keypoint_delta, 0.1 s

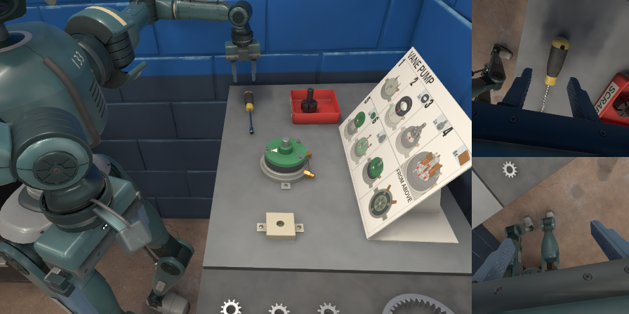R -180 391 232, 0 100 0, -37 0 -93, 110. L -1 528 1015, 1 100 0, 100 -1 3, 52. Base. Camera 636, -4 66 75, 100 6 0

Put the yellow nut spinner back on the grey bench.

R500500500 L490459490500500500500500500
